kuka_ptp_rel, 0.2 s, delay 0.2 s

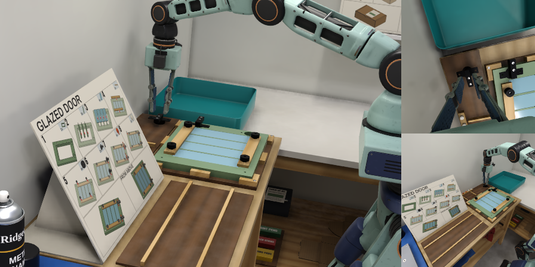R joints 12 68 -17 43 17 71 64, 681 -215 905, 0 0 -100, -100 -4 0, 27. Torso joints 393. Base. Camera 198 1592 1534, 18 -92 -35, -97 -22 9

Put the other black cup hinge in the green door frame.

PTP_REL {A1 -0.02, A2 0.42, A3 0.11, A4 0.76, A5 0.08, A6 -1.18, A7 -0.17}
